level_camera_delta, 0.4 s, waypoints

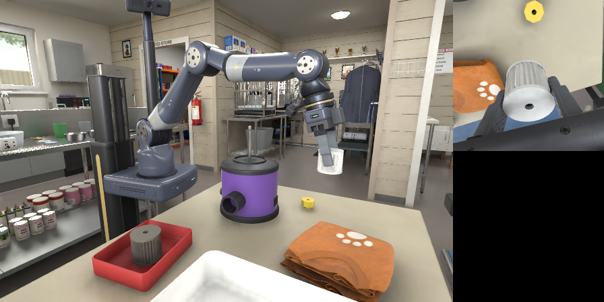R 250 141 570, 22 96 -16, 59 0 81, 54. Base. Camera 299, 0 21 98, 100 1 0

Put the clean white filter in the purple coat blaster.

R383411537500509501494 B500500500
